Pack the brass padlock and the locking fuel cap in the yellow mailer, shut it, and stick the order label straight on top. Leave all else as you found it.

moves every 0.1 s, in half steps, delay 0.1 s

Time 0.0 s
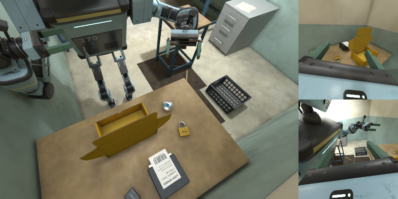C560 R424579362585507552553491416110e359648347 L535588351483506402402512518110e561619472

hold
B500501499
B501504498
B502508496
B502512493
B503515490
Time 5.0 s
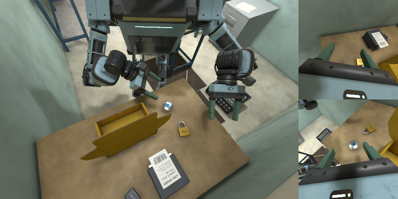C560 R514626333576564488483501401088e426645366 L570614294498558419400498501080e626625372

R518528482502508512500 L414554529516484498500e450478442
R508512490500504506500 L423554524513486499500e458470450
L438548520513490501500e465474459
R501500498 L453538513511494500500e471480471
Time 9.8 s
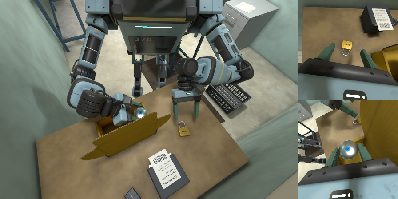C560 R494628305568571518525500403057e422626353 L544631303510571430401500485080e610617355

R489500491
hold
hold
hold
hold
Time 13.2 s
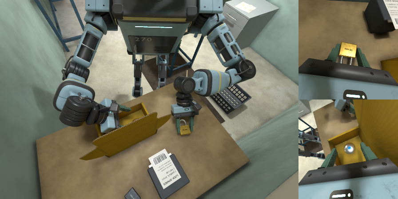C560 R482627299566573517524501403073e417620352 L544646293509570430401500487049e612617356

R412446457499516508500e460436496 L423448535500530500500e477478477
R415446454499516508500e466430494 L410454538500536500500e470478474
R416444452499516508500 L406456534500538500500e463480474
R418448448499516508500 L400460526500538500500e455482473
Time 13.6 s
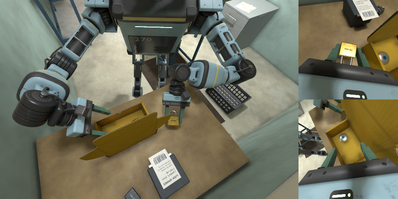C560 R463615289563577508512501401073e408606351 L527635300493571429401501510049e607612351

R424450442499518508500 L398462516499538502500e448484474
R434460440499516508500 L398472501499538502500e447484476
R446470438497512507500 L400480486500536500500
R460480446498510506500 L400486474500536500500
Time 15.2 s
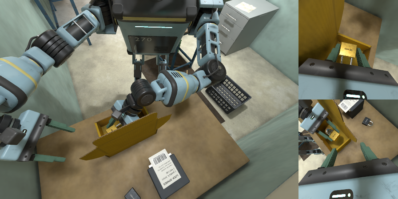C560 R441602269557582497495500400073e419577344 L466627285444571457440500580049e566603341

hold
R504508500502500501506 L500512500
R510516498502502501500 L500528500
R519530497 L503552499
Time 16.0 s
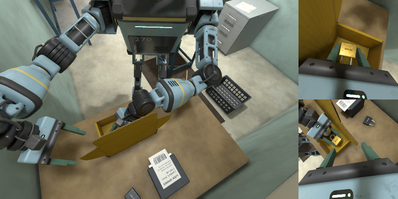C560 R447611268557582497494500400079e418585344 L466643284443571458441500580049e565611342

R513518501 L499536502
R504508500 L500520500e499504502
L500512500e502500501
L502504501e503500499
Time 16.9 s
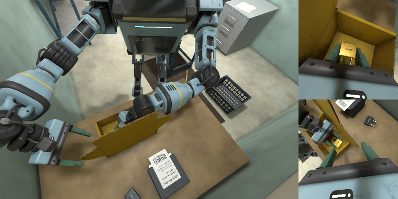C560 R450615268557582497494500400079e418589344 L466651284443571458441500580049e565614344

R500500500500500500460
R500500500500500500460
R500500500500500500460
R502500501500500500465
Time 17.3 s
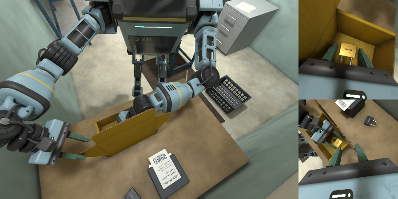C560 R449615268557582497493500400035e418589344 L466651284443571458441500581064e565614344

hold
hold
hold
R498502499
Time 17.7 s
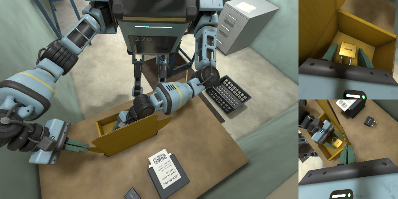C560 R450615268557582497494500400002e418589344 L466651284443571458441500581064e565614344

L501498498
L501488498
L500472500
L500450500
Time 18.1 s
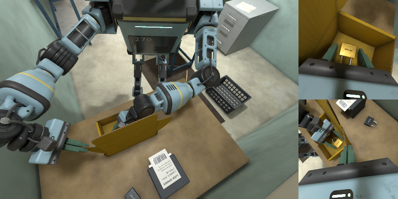C560 R450615268557582497494500400002e418589344 L466649284443571458441500580064e565614343

L500430500
L497410501500498500500
L495396502497494501500
L491392505497488503500
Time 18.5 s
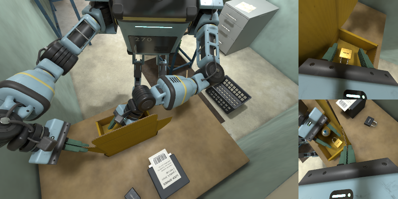C560 R450615268557582497494500400002e418589344 L466632285444570457440501580064e566607341

L491390507496482505500
L492388508495480507500
L495388507493480506500
L498390499494480504500
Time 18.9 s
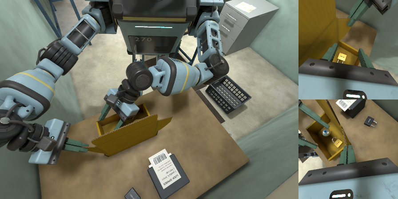C560 R450615268557582497494500400002e418589344 L465608286447567447430501571064e564596340

L501390492494480504500
L510398480495480507500
L519410471495482507500
L519434469496486505500
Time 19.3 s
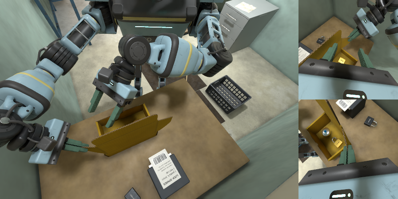C560 R450615268557582497494500400002e418589344 L466585284453562437420500560064e560583340

L514460476497492501500
L508484486
hold
hold
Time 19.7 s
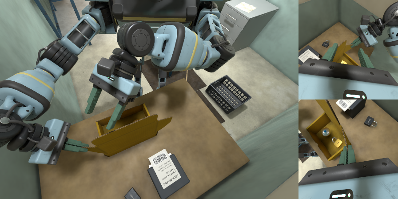C560 R450615268557582497494500400002e418589344 L469578280456561434417500556064e559577340

hold
L500500500
L500500500500500500460
L500500500500500500460
L498500499500500500460
L498500499500500500460
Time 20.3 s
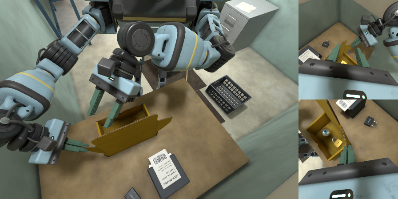C560 R450615268557582497494500400002e418589344 L469578280456561434417500556040e559577340

hold
hold
hold
hold
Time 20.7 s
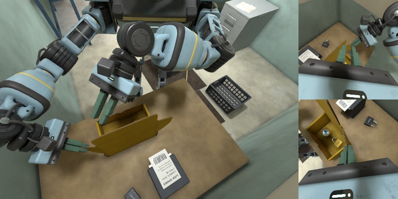C560 R450615268557582497494500400002e418589344 L469577280456561434417500556009e559577340

hold
hold
L501502498
L502502496
L506500485
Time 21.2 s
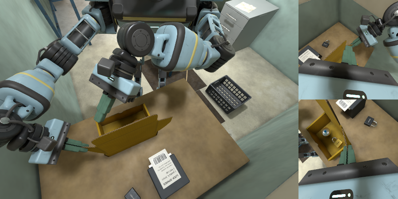C560 R450615268557582497494500400002e418589344 L469578280456561434417500556000e559577340

L515498469499498502500
L523504455
L527514446
L521526455
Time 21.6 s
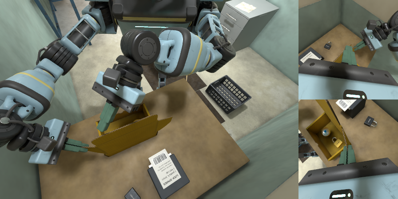C560 R450615268557582497494500400002e418589344 L472578273456560433417500555000e560577340

L511538479
L494546510
L478546543
L469552559498500499500
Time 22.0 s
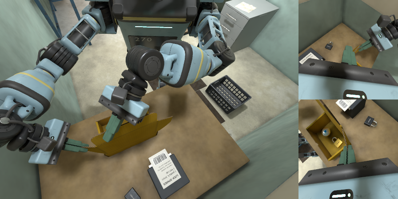C560 R450615268557582497494500400002e418589344 L473585271455559433417500555000e561581340

L471568555498500499500
L478576536494500504500
L488582514487500510500
L496574500482500512500e527558503
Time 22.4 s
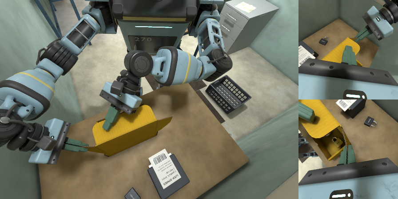C560 R450615268557582496494500400002e418589344 L468598281454555430417500555000e564590339

L505558489485500511500
L504542491491500507500
hold
L495504507503500497500
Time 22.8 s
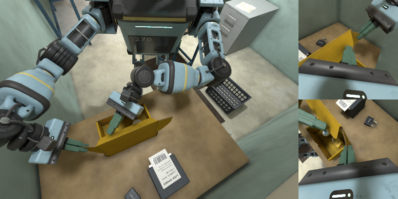C560 R450615268557582497494500400002e418589344 L469608279451544425416500555000e569600340

L487484525509500493500
L483470545515502491500
L484464558518504488500
L508470564517508490500
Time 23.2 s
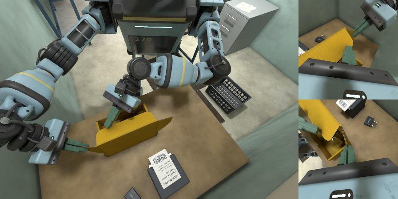C560 R450615268557582497494500400002e418589344 L466603286452552429417500556000e566596340

L542486561511514494500
L576500551506518496500
L592510545503522497500
L599516539501524498500
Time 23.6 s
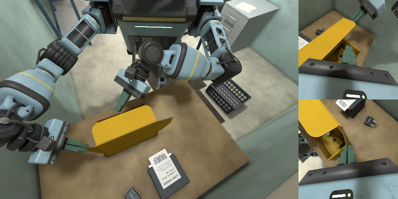C560 R449615268557582497494500400002e418589344 L477601299448559438424500565000e575594339

L600518535500524500500e621522531
L603520528502524501500e623516543
L605524518503524499500e619514552
L606524505503524499500
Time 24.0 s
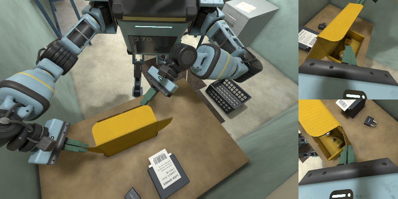C560 R449615268557582497494500400002e418589344 L499605306438560449436500577000e601598345

L605522492503524499500
L598518482500522500500
L589514474500520500500
L572510474500518500500
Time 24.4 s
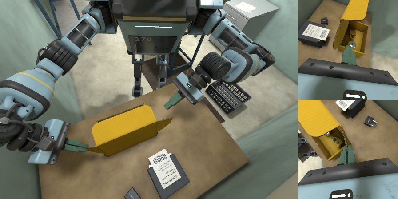C560 R449615268557582497494500400002e418588344 L521609304431561460450500587000e622601358

L553506477500514500500
L535504484501508498500
L519502491
hold
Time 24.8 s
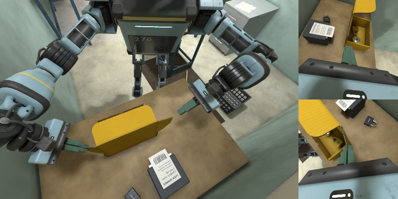C560 R449615268557582497494500400002e418588344 L531610300428561467458500591000e627602363

L503500499500500500500
L500500500
hold
hold
R500502500500504500500 L493506495500502500500
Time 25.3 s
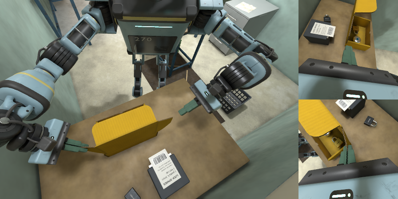C560 R449615268557582497494500400002e418588344 L532610299428561467458500591000e628602363

R501502503500508500500 L488514486500504500500
R501500503503516499500 L481522479500508500500
R502500505503524499500 L475524477500508500500
R503500508501528498500 L475518481500506500500
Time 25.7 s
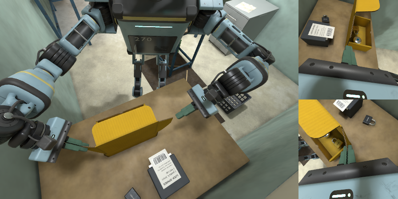C560 R450615269556582493485501401002e415591345 L528614296427561470462500592000e625603361

R502500510501532498500 L478510491
R504500510501534498500 L481504503
R505500513501536498500 L484500513
R507498514501538498500 L482498518
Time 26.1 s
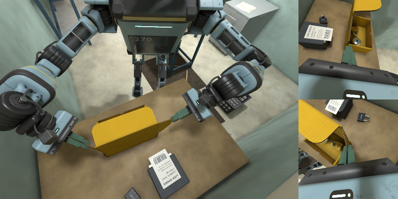C560 R450615271552583479462501407002e406598350 L524616295427561471464500593000e621605358

R510498513501538498500 L477498523e501492498
R511498511501536498500 L474498526
R512498512501536498500 L471498527
R514498512501536498500e492516510 L468498524
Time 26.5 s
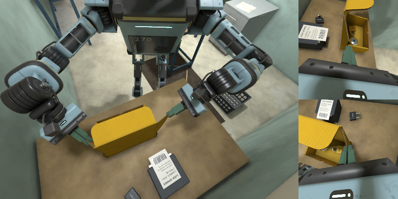C560 R451615274544583465437501422002e400603355 L520616300427562471463500593000e621604358

R514498512501536498500 L467498521
R515500511499536497500 L465498516
R513500510499536497500 L463498511
R512500512495534496500 L459500505500500500500
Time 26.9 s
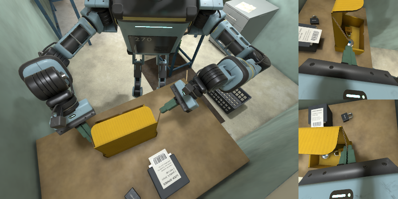C560 R454615276532582453417500444002e398605357 L513616304427562471464500593000e619604356

R510502513492532494500 L456502501
R504508517484522491500 L456508501
R499512519477514488500 L459514505
R493516523472506484500 L468518510
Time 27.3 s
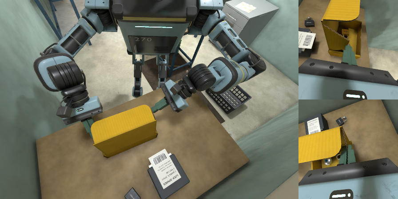C560 R455616279524576440407500462002e396608359 L504617305427562471464500593000e612605352

R491520522468500484500 L474522515
R491522522466500484500 L482524518
R492524520466500484500 L488526519
R490526518466500484500 L492528518
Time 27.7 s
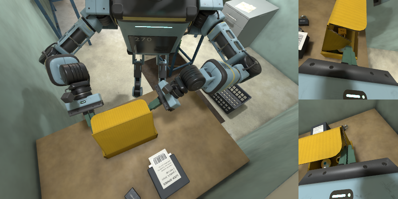C560 R453620284531556423407501464002e386618373 L499622308427562471463500593000e609607351

R490528518466500484500 L492532518
R491528516467498486500 L495532517
R492528514470498488500e500554563 L500528515
R495524511476498490500e514560554 L517516511
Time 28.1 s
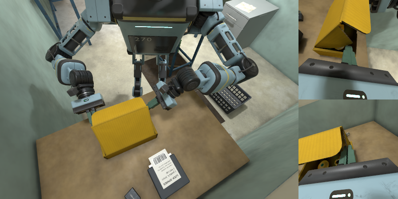C560 R452626288536529412407501462002e381628388 L498629312427562471463500593000e609612353

R496518509482498492500e522554542 L533502505
R498510506e518534525 L543478479
R497504501499500497500e511518509 L545460454
R498502499501500498500 L532452433
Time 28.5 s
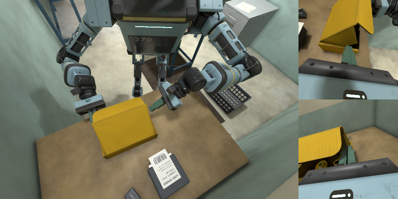C560 R451629289538518409408501461002e385639397 L506627310427561471463500593000e614611356

L512460425e481470479
L474472433e456476466
L445490451
L437506474
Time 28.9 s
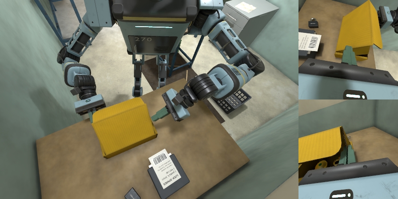C560 R451629289538517409408501461002e385640398 L505619296426562472464500593000e610605351

L446512488
L466514499
L482514506
L489514506
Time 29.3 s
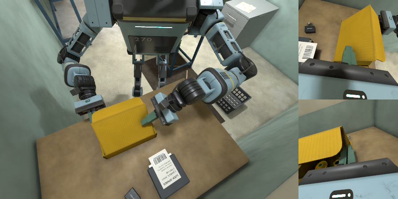C560 R451629289538517409408502462002e385640398 L496620293427561471463500593000e601605347

R504500500
L492510503
hold
R504500500500498500524
hold
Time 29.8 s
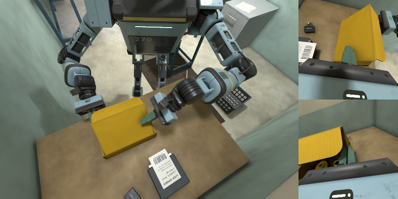C560 R451629289538517409408502462002e385640398 L495621293427561471463500593000e601605347

hold
hold
hold
R497500501
R495500507e505508509
